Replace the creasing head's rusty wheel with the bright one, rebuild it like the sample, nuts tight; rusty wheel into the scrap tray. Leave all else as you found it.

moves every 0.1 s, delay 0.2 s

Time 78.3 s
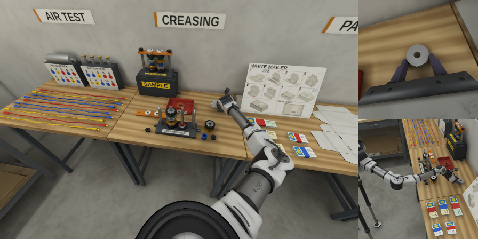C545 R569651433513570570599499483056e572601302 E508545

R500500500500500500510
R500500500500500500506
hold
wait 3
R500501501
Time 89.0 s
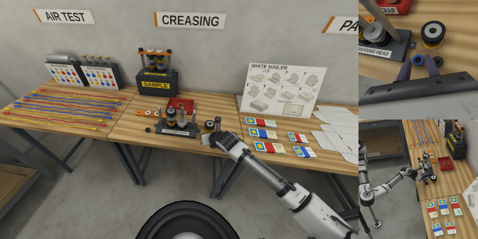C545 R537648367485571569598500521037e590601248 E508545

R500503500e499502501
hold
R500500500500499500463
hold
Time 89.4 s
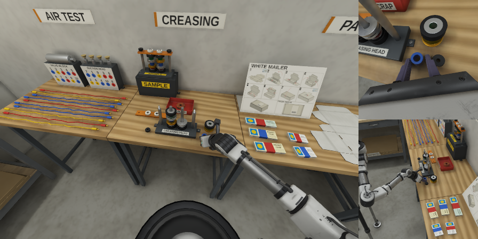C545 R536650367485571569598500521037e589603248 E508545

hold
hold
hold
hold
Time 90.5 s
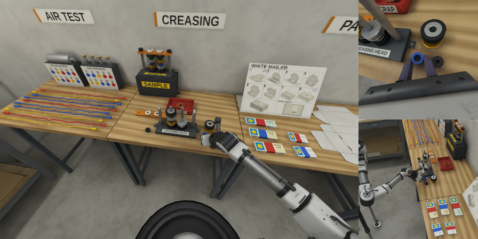C545 R536645367485571569598500521029e591598249 E508545

R478449499500497500500
R477449499500496500500
R476450502500496500500
R471457511500497500500
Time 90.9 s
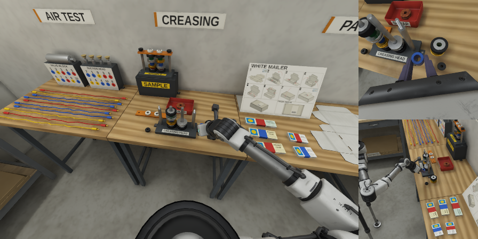C545 R528624366483571568597500524029e592586255 E508545

R467466522500497500500
R466481532500497500500
R468494537500497500500
R474502533
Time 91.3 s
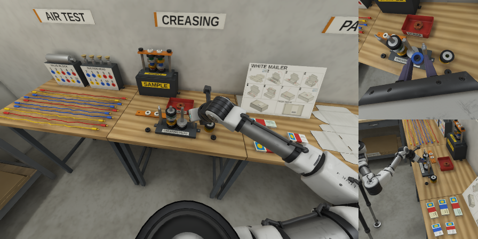C545 R516607372480571567596500529029e589576271 E508545

R482503523
R492502512
hold
hold
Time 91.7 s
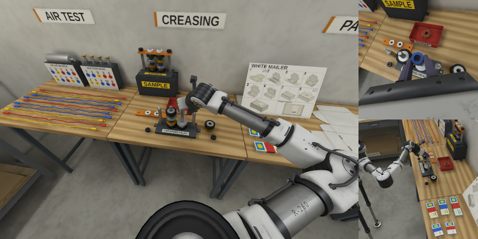C545 R506608384478571567595500531029e585576284 E508545

R500500500
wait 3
R500501500500499500500
R499503500
R500505499
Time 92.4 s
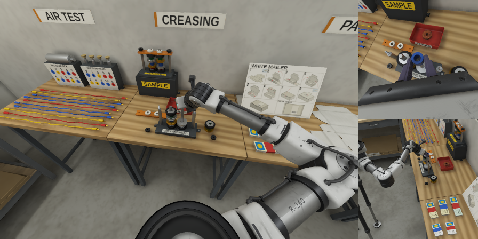C545 R506608385478571567595500531029e585576284 E508545

R500505499501500500500
R500505500
R500505500
R500505500
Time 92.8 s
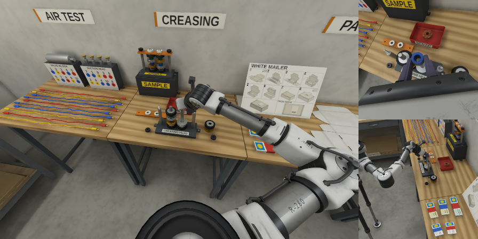C545 R506609385478571567595500532029e585577284 E508545

R500505500
R500504500
hold
hold
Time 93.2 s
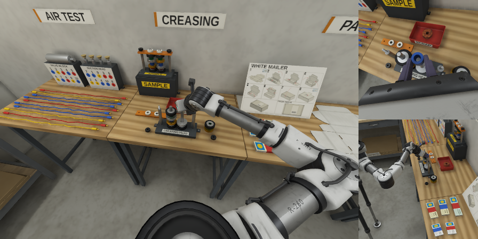C545 R506612385478571567595500531029e585579284 E508545

hold
R500509500e500503500
R500519500e501507500
R500528500500500501500
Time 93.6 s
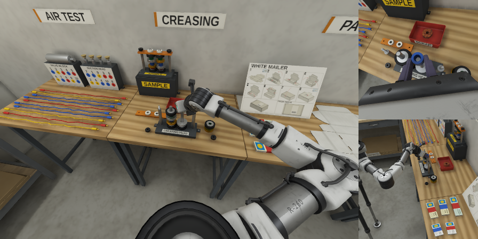C545 R506613385478571567595499532029e585579284 E508545

R500531500
R500533501
R500533501
R500529501
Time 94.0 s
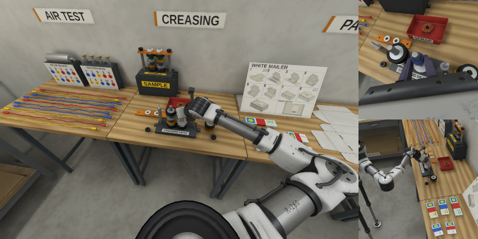C545 R506625385477570567595500531029e585585283 E508545

R500523501
R500514501
R500507501500500500510
R500504501499500500508
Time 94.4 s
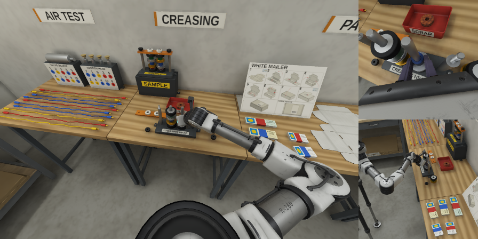C545 R506634385477570568595500532029e585591283 E508545

hold
hold
hold
hold
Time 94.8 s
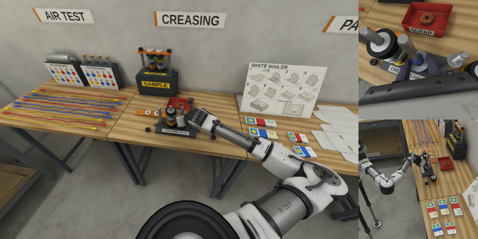C545 R506635385478571567595500531037e585592283 E508545

R499500499500500500500
hold
hold
hold
R504499491
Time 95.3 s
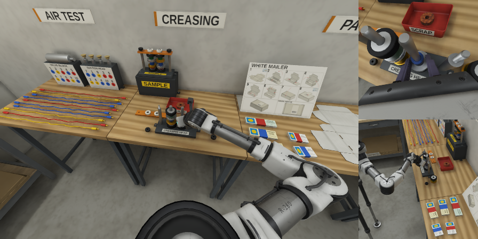C545 R506635385478571567595500531037e585592283 E508545

R507498481
R510495473
R511491471500501500531
R513482475496506499500
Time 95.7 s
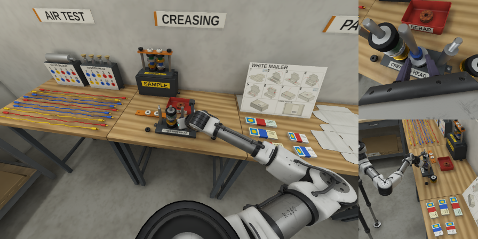C545 R508634378478571567595500531037e587591277 E508545

R514471480492512498500
R515460483489517497500
R517453483487520497500
R519449483487521498500
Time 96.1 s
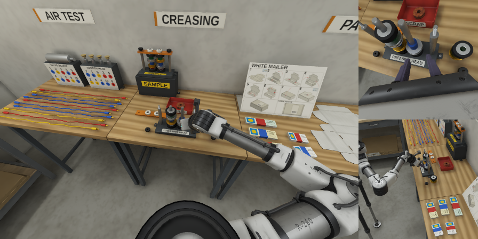C545 R514623369489577563599500517055e589581273 E508545

R520450484486522500500
R521459488486523501500
R522471494485524502500
R524494505484525503500
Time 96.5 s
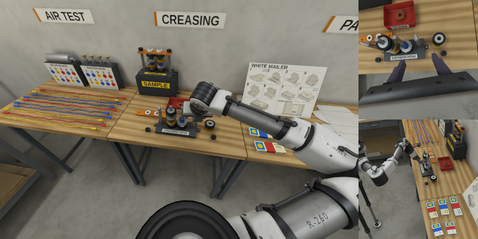C545 R522604362506587548599501487068e587563276 E508545

R524516515484526505500
R523534522486525506500e491506526
R522542525488523506500
R521544526489521506500
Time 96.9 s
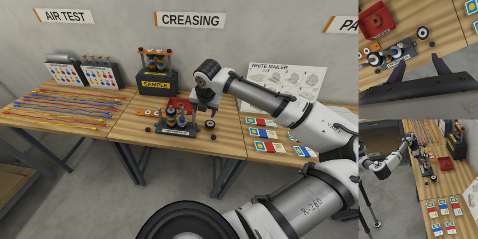C545 R531608367512596525588501453068e583560284 E508545

R521545526490520507500
R521545526491520508500e492526521
R520542525492519508500e491526520
R515533520494515507500e492522516
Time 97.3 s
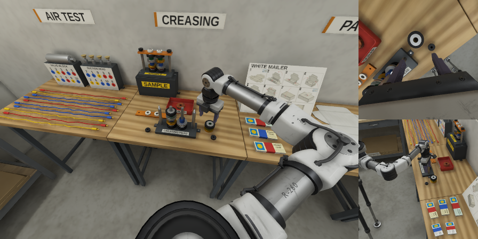C545 R540626377507600507571500429068e580571294 E508545

R510523514497510505500e495514509
R506512507499505502500e498507503
R502504503500502501500
hold
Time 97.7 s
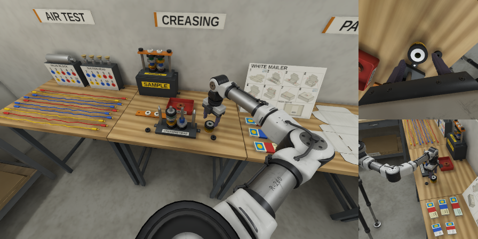C545 R545637383500600500558500419068e577577299 E508545

hold
hold
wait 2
R501506500
R501513500500501499500
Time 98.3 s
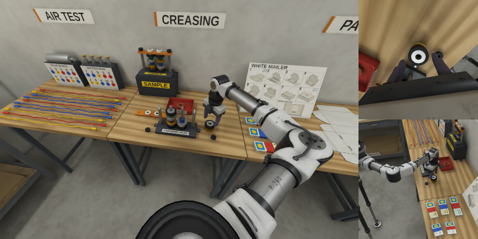C545 R545636383500600500558500419068e577577299 E508545

R501519500
R500519500
R500520499
R500520499
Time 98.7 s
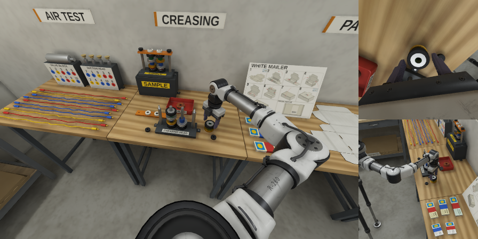C545 R545643383500600500557500418068e577580299 E508545

R500518500e500506499
R500515500
R500509500
hold
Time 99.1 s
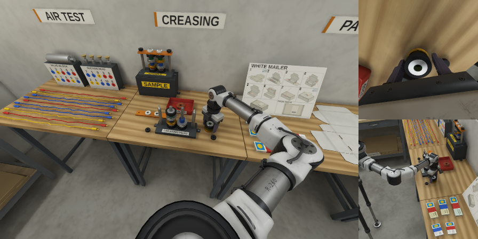C545 R545651383500600500557500418068e577584299 E508545

hold
R500499500500500500460
R500499500500500500460
R500500500500500500460
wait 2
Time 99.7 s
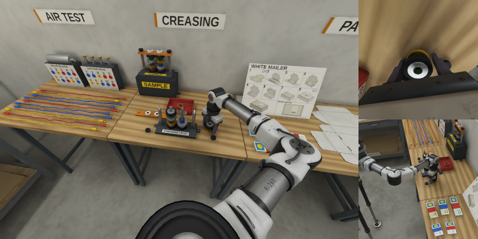C545 R545652383500600500557500418068e577585299 E508545

R500500500500500500460
R500500500500500500490
R500500500500500500490
R500500500500500500490
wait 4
R500491500
R499480500
R496465500500503500500
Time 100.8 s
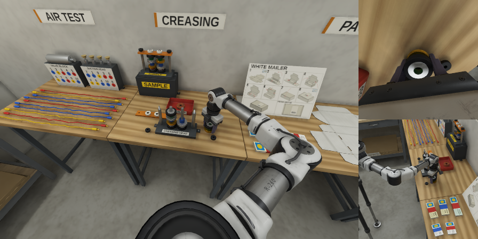C545 R545652383500600500557500418056e577585299 E508545

R493455500500506500500
R489449501500509500500e497471503
R487448500500511500500e495470505
R486448500500512500500e494470504
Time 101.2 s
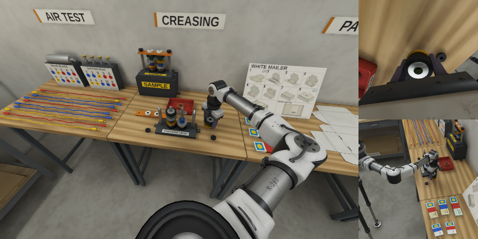C545 R543638383500600500553500415056e577577299 E508545

R484448500500512500500
R478452501500513500500
R470458500500514500500
R460472501500514500500e484481514
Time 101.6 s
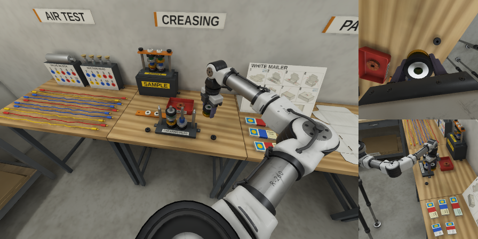C545 R537616383501600500538500407056e573565302 E508545

R452487501500514500500e481487518
R449499501499512500500e480495520
R452505500500510501500e481499520
R462506500500507501500e485500515
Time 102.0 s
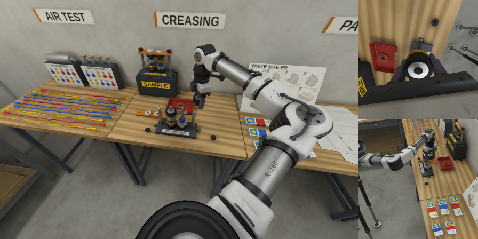C545 R520607384501600500518500402056e566560309 E508545

R474505500500505500500
R487502500
R496500500
hold
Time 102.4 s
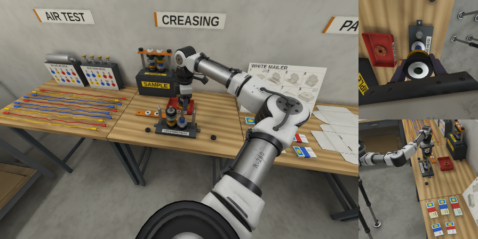C545 R506609384501600500509500400056e561560314 E508545

hold
hold
R500499500
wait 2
R500500500
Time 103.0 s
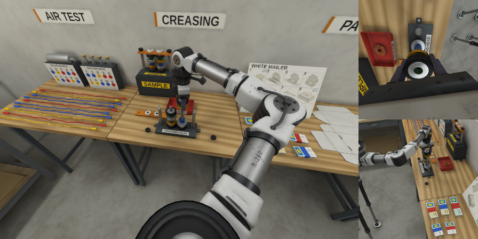C545 R505609384501600500509500400056e561560314 E508545

R501502500500500501500
R501504500
R501505500
R500505500
R500505500
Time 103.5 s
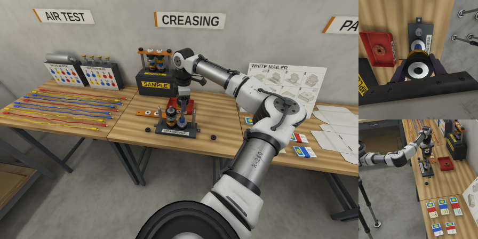C545 R506611384500600500509500400056e562562314 E508545

R500503500
R500501500
hold
hold
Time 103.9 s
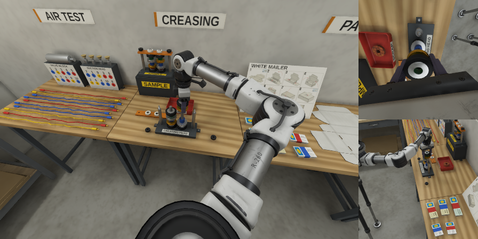C545 R506613384500600500509500400056e562563314 E508545

R500505500
R500511500501500500500
R500516500e502507500
R500517500e502507500
R500520499e501508501
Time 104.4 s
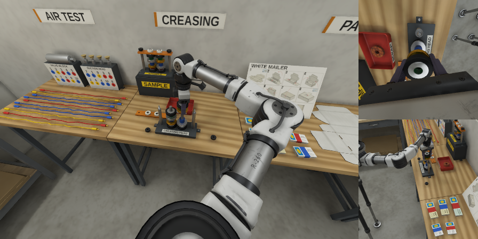C545 R506617384500600501509501400056e562565314 E508545

R500523499e501510501
R500522500e501511501
R500520500e501511501
R499513499e501506500
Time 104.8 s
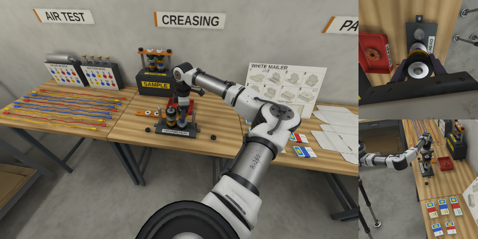C545 R506626384500600501509501400056e563569314 E508545

R500507499500500500512
R500501500
hold
hold
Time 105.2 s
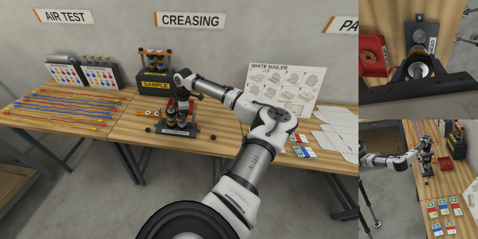C545 R506630385500600500509500400056e563570315 E508545

hold
hold
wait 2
R500490500
R500479500
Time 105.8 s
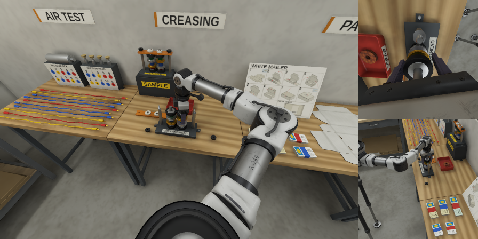C545 R506630384500600501509501400068e563571315 E508545

R501463500
R500454500500500500486e496476499
R498454502e493476501
R493463505500501500500e489481505
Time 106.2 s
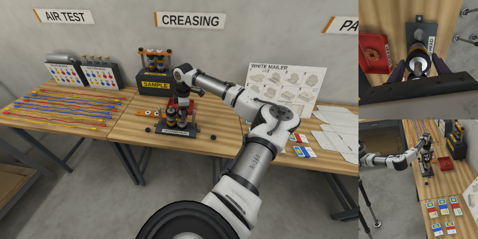C545 R506620384500600501509501400068e563565314 E508545

R480479513499502500500e479489514
R467493522500504500500e468494523
R457501528500505500500e459500529
R455503530500506500500e454501529
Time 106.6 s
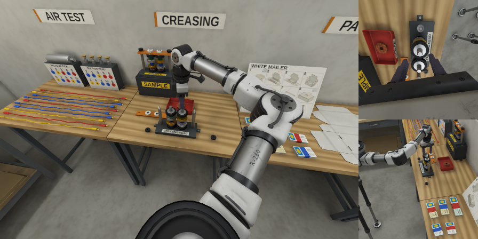C545 R500607388499600500507500400054e554559319 E508545

R455506530500506500500
R456512529501506500500
R460524527501506500500
R466535523501507500500
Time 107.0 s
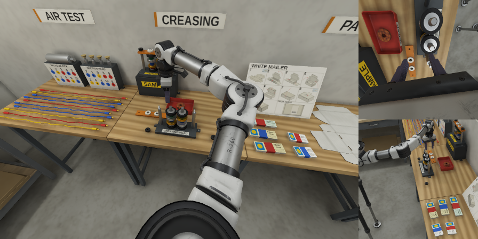C545 R482608400499600500499500400054e535561331 E508545

R474545518500506500500e470522512
R480550514501506500500e476522510
R484551512501506500500
R485549510501505500500
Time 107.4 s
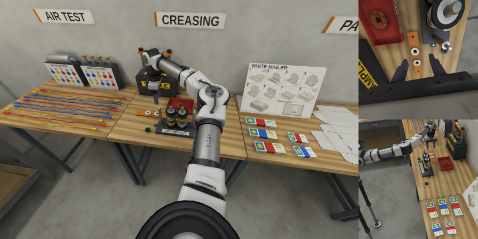C545 R470623409500600499490499400054e522570336 E508545

R488539508500504500500
R492527505500503500500
R496513503
hold
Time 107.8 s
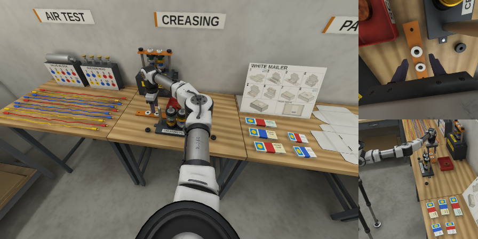C545 R464641413500600500483500401054e515579338 E508545

hold
hold
hold
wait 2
R500505500
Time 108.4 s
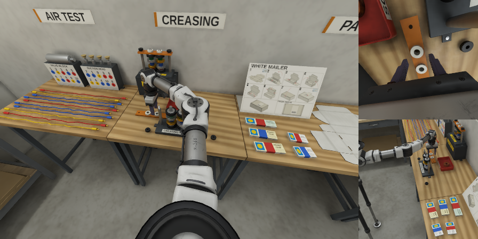C545 R463643413500600500483500402054e514580338 E508545

R500511500
R500516500
R500517501e499505499
R500515501
R500512500
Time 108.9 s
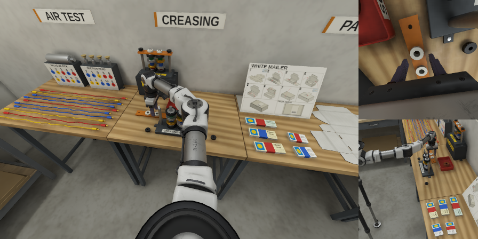C545 R463648413500600500483500402054e514582338 E508545

R500508499
hold
R500500500
R499499500500500500460
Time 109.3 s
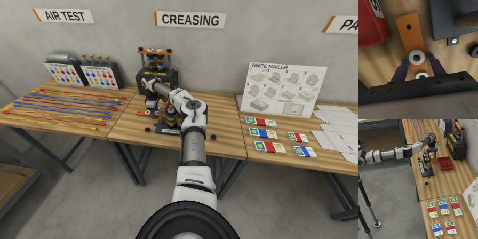C545 R463651413500600500483500402054e513583338 E508545

R499499500500500500460
R500500500500500500460
R500500500500500500460
R500500500500500500490
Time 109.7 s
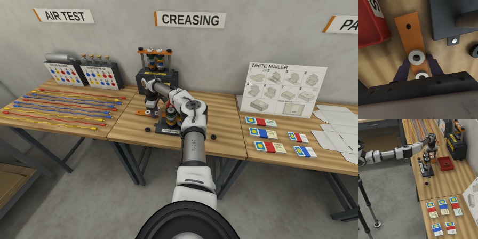C545 R463651413500600500483500402042e513583338 E508545

R500500500500500500490
R500500500500500500490
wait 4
R500494500
R501488500
R501478500
R503472499
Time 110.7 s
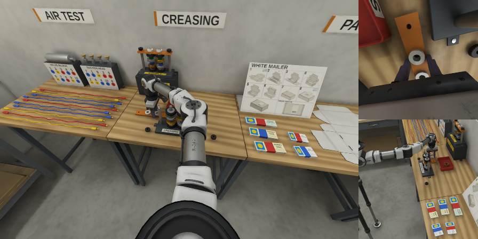C545 R463649413500600500483500402042e513582338 E508545

R505469497
R507470495e513482497
R507470494e512481497
R507470495
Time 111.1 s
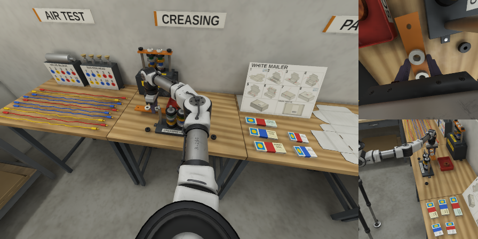C545 R465638412500600500483500402042e517576338 E508545

R507471494
R508470495
R509470494
R508470494
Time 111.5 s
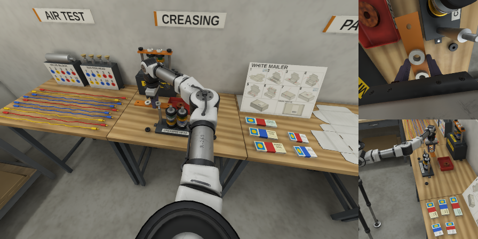C545 R468626410500600500483500402042e521570336 E508545

R509471493e511484495
R510473493e512483494
R514475491e515484493
R517478488
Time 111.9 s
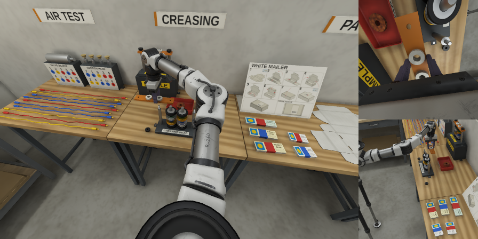C545 R472615407500600500483500402042e526564334 E508545

R520482486
R522487484
R524493483
R525497482e529495486
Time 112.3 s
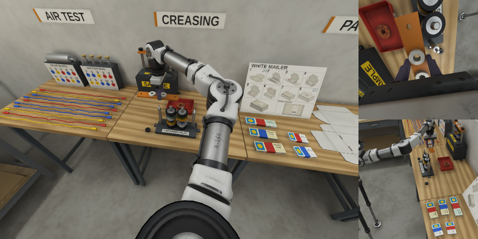C545 R479608402500600501483501402042e535560331 E508545

R524500482e528497486
R524501482e527498485
R525502482e527500484
R525503483e526499483
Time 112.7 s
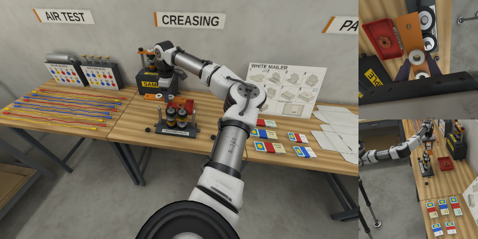C545 R489608394500600501483501401042e547559325 E508545

R524504483
R522504484
R517504488
R512503492
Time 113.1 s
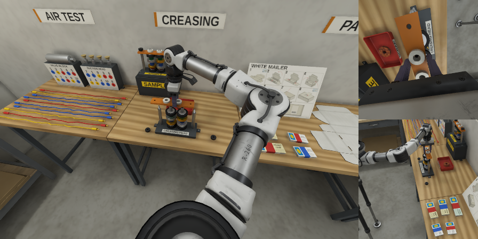C545 R499609387500600501483501402042e557560318 E508545

R506501495
hold
R500499500
hold
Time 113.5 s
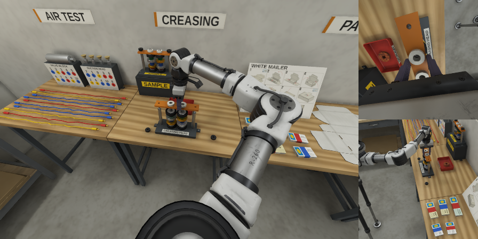C545 R502610385500600500483500402042e560560315 E508545

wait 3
R499500500
R499501500
R499503500
R499504500
